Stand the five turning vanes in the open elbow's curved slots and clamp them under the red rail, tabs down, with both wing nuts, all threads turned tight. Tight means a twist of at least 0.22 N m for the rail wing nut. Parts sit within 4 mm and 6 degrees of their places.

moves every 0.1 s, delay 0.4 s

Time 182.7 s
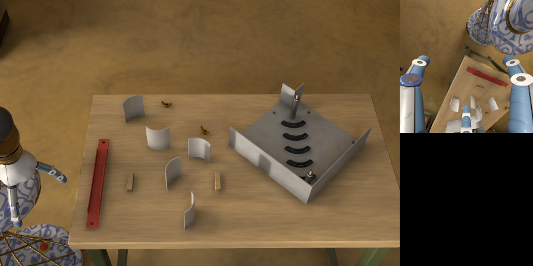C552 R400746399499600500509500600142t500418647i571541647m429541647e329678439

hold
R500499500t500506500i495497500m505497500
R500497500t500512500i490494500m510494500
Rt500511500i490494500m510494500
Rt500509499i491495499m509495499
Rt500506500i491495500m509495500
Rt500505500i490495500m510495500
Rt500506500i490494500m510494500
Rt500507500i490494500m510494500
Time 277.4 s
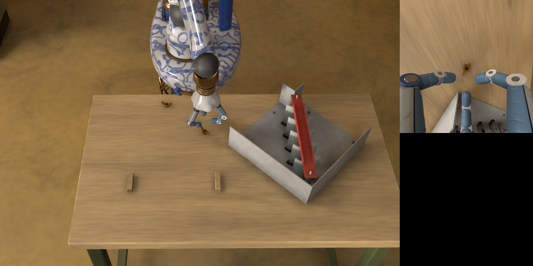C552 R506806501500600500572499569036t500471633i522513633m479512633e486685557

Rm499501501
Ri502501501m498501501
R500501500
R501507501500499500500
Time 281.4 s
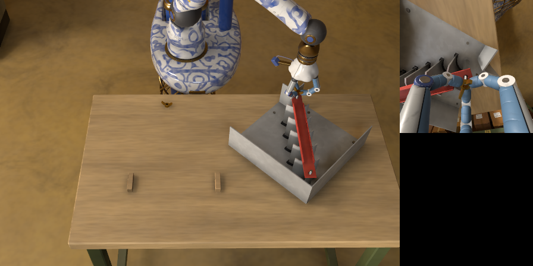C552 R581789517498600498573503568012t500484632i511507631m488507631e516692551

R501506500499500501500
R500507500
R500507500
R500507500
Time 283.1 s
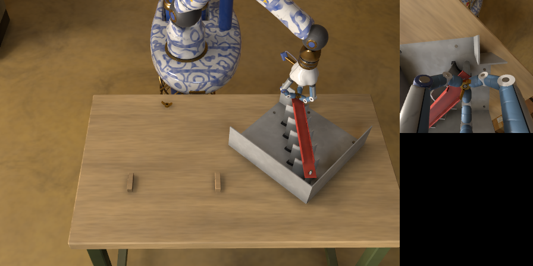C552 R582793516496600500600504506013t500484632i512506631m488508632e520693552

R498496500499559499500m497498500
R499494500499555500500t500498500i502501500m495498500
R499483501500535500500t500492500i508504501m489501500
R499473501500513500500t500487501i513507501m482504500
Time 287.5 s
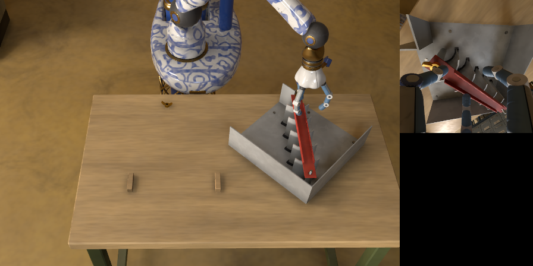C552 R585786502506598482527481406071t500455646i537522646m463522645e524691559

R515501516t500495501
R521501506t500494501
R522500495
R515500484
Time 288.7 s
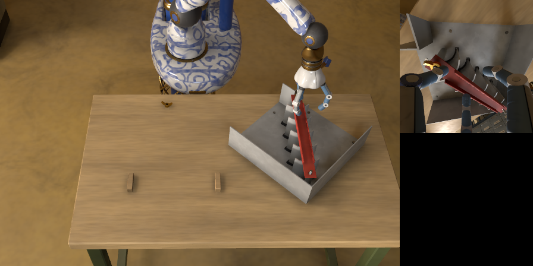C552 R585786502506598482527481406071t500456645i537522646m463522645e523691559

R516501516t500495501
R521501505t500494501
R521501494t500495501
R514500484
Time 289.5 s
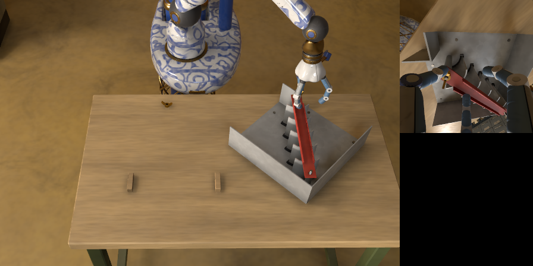C552 R588787508505598482528481406072t500453646i537522646m463522645e523690562

R478500508
R487501516t500501500
R495499518t500502496i497498496m503498496
R499490513t500504493i492495490m508495490
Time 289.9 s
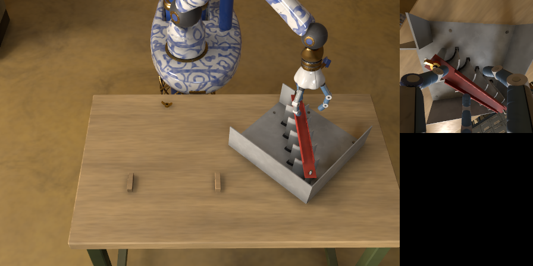C552 R586787502506598482527481406072t500454646i537522646m463522645e523691559

R500482508501495502500t500507489i490494488m510494488
R501486508502479505500t500509491i491495491m509495491
R502497510504462508500i491495496m509495496
R502505511506454508500t500504498i492495499m508495499
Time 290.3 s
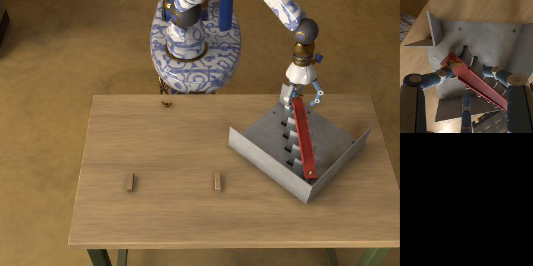C552 R580786507506598482527481406062t500463643i535520644m465520643e519688563

R502509511507453507500t500502500i493496500m509495500
R501509511507453505500t500504500m505497500
R501508510507453504500t500505500i495497500m504498500
R501506506504453502500t500506500
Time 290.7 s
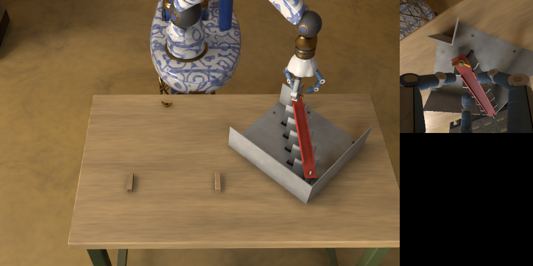C552 R581782511503599488562488423038t500472633i523514633m477514633e517687563

R501506502501453501500
R500504501500453500500t500504500
R499501500499453500500t500500499i498499498m502498498
R499499500499453500500t500502498i495497497m505497497
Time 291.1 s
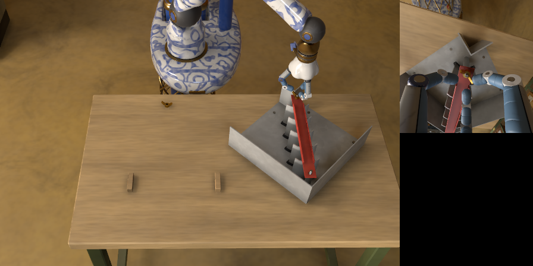C552 R581785515501600499596499473027t500476633i518510633m483510633e518690557

R500499500500457500500t500500499i499500499m501499499
R500500500500475500500t500502501i502501501m499501501
R500500500500492500500
Rm498501501
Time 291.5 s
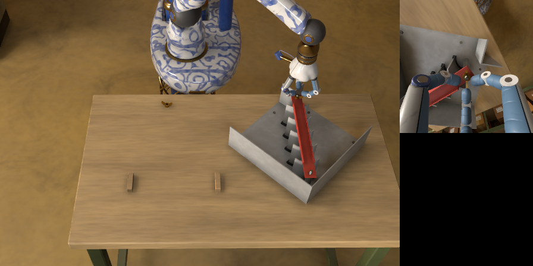C552 R581787516500600500591500542021t500480633i515509633m484509633e516691553

R500500500500500500500
R500502500500498500500
R500510500500491500500
R500516500500491500500
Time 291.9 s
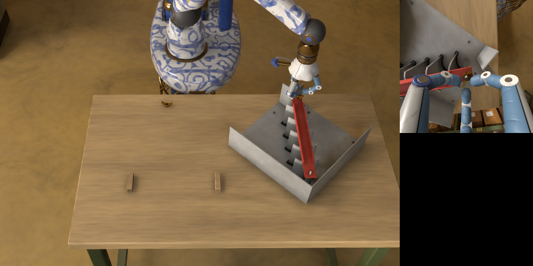C552 R581787516500600500567500574019t500482633i515509632m485509632e515692551

R500511500500514500500
R499504500500539500500
R499500500500551500500
R499500499500553500500m499498501
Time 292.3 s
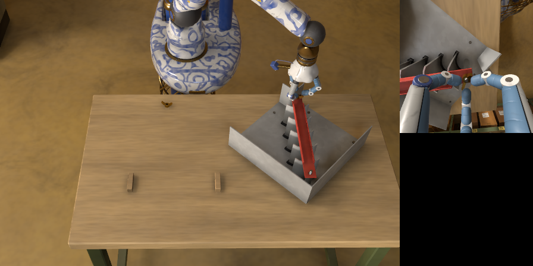C552 R581789516500600500563500578020t500482633i515509633m485509632e515693550

R499500499501553500500
R499500500501553500500m498496501
R499500500501553500500
R499500500500552500500m498495500
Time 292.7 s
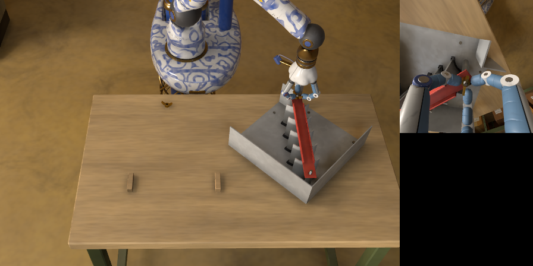C552 R582792516500600500594500535020t500482633i515509633m485511632e517692551

R498500499500553500500m498494500
R497501500501553500500
R496501501501550500500m498493500
R496500501501546500500
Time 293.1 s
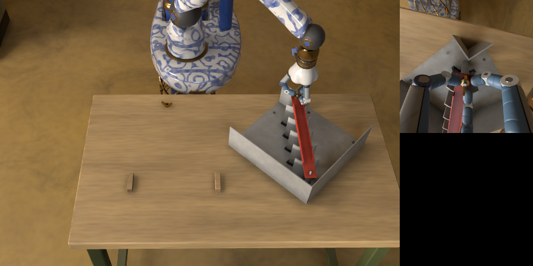C552 R582791516500600500591500458020t500482633i515509633m485512633e520692555

R497500502501539500500m495490500
R498500503500530500500t500501499m492488500
R499501503500517500500m490487501
Rt500503498m489486501
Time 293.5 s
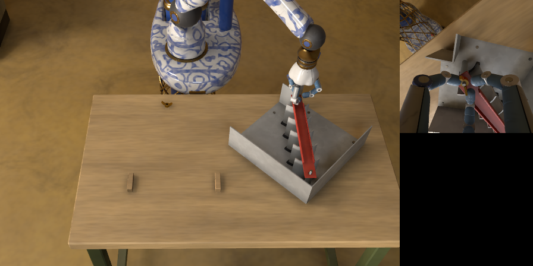C552 R582791515500600500538500408021t500481633i516509633m490516632e523691558

R499500504500502500500m488485501
Rt500504498m487484501
Rm486483500
Rt500504498m485482500
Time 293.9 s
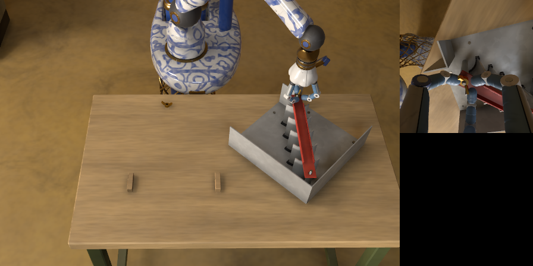C552 R581791515500600500504500400022t500480633i516509633m492517631e524691560

Rt500505498m484482500
Rm484481500
R499500504500498500500m483480500
R499500504500487500500t500506497
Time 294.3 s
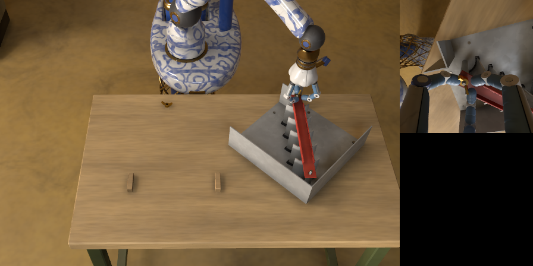C552 R582791515500600500504500400021t500480633i516509633m491516631e524691560

R498500504500475500500m483479499
R497497504500466500500m484479499
R496494504500463500500t500505497m485479498
R495488503500470500500m488480497
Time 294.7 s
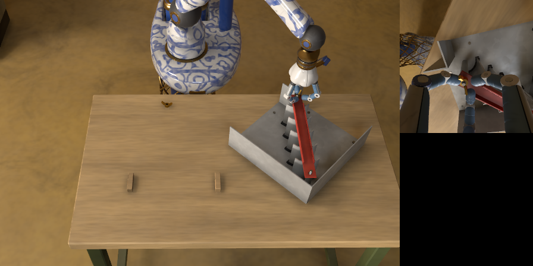C552 R582791515500600500509500400021t500481633i516509633m488515632e524691560

R495482502500481500500m490481496
R495477502500491500500t500499501
R498477501t500496502m505501499
R501486500m511512501
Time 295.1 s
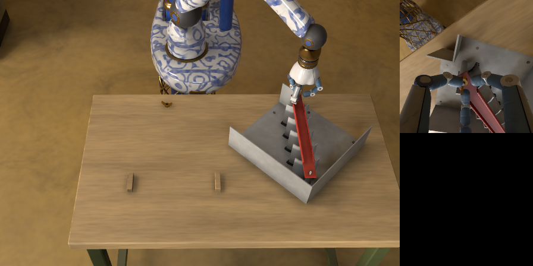C552 R583790516500600500555500417020t500485631i516509633m480509634e523691558

Rm511514501
Rm507510501
Rm504505500
hold
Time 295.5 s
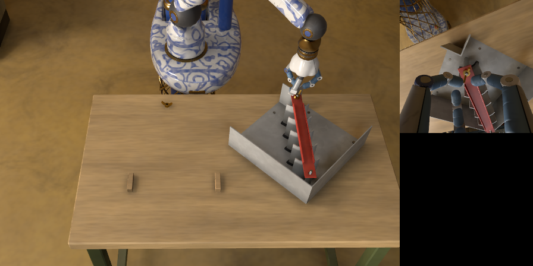C552 R581782516500600500565500424024t500484632i516509633m474496632e519689560

Rm501501500
B500503500
B500509500
B500517499
